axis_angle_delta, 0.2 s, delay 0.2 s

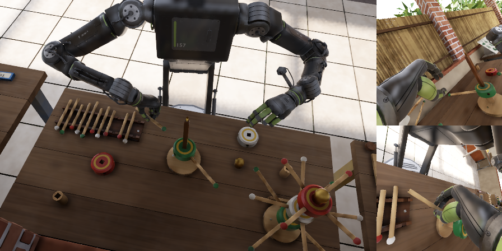R 276 -161 118, 29 9 -95, -69 71 -14, 7, tips 15 37 124, 24 59 125, 6 59 125, -10 42 56, -22 42 51. L 395 202 300, 36 -63 -69, -49 51 -71, 30, tips 15 -24 124, 23 -70 126, 7 -69 125, -10 -40 66, -21 -39 60. Base. Camera 893 -44 1073, -52 3 -85, -2 100 5

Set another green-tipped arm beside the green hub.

right position: -0.4 10.1 0.6; rotation: -0.08 -0.50 0.86 27.2; gripper: 0.0; thumb: 0.1 1.1 -0.3; index: -0.1 -0.5 -0.2; middle: 0.0 -0.6 -0.2; ring: 0.0 0.0 0.0; little: 0.1 -0.1 0.1
left position: 0.0 0.0 0.0; gripper: 3.0; thumb: 0.0 0.0 0.0; index: 0.0 0.0 0.0; middle: 0.0 0.0 0.0; ring: 0.0 0.0 0.0; little: 0.0 0.0 -0.1
base: 0.0 0.0 0.0
